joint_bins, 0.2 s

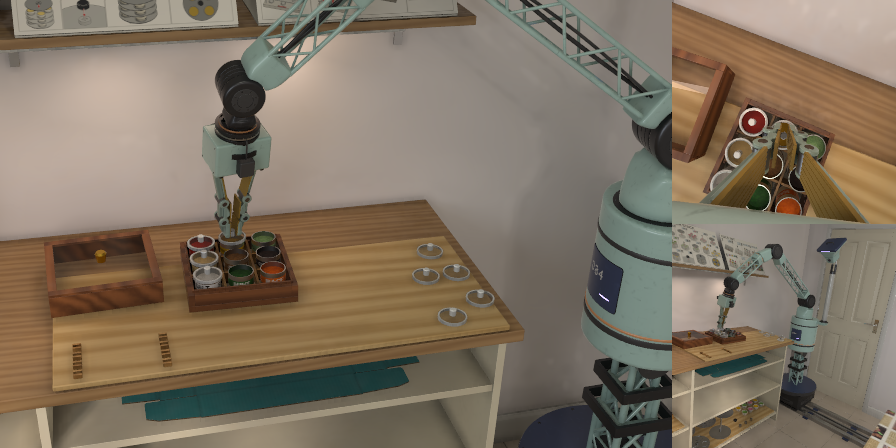R joints 9 49 84 -17 44 80, 930 -205 109, 4 -21 -98, -97 -22 0, 12. Torso joints 158. Camera 1190 1565 1066, -24 -85 -47, -97 26 2

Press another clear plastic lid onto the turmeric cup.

128 129 129 127 126 129 0 128
